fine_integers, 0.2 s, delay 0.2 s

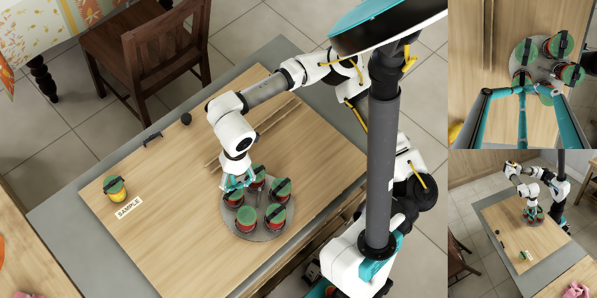R 469 91 140, 0 0 -100, -92 40 0, 0, tips 0 -6 200, 6 4 200, -5 3 200. Base. Camera 33 515 1461, 36 -32 -88, -67 -75 0
46871,9106,13975,17214,-26223,-6,0,0,-597,19989,620,373,19985,-474,327,20037,0,0,0

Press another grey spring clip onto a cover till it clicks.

46833,9067,12267,17209,-26225,-5,0,0,21,19805,6,-27,19702,317,-167,19747,-11,-1,0
